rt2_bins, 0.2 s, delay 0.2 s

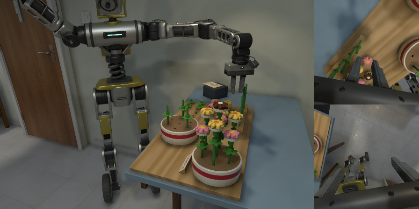R 401 -268 552, 0 0 -100, 0 -100 0, 110. L 511 490 223, 0 -1 -100, -10 -99 1, 24. Base. Camera 1354 -16 572, -90 16 -40, 19 98 -4

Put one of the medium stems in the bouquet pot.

0 128 128 128 128 128 128 0 129 131 126 128 128 128 199 128 128 128
